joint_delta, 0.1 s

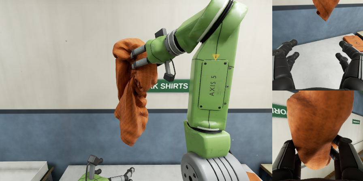R joints -9 67 64 46 156 133 39, 583 -11 860, 78 55 -31, -57 82 0, 11, tips 18 -12 145, 18 15 145, -18 12 146, -18 -13 146. L joints -14 -32 75 121 147 118 -131, 467 75 505, 87 -32 -38, -34 -94 2, 104, tips 18 61 147, 18 -59 148, -18 -59 148, -18 59 148. Torso joints 776. Base. Head 0 14. Camera 127 0 873, 97 0 -25, 0 -100 0

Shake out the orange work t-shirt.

R500500500501501499501489t500530482i500459473m500458470r500542470 L503543485516542459513506t500502499i500496499m500496499r500504499 B500500500 E500501
